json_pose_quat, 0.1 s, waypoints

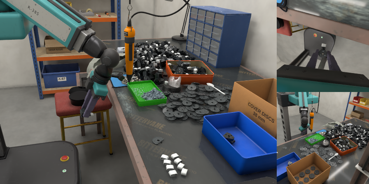R 339 -165 689, -38 20 -90, 6 -97 -24, 36. Camera 319 -1057 1196, 24 87 -43, 97 -26 2
{"arm": {"position": [0.339, -0.165, 0.689], "rotation": [0.114, -0.974, -0.055, 0.189], "gripper": 0.036}}

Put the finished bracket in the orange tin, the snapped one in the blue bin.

{"arm": {"position": [0.333, -0.139, 0.676], "rotation": [0.107, -0.972, -0.027, 0.209], "gripper": 0.026}}
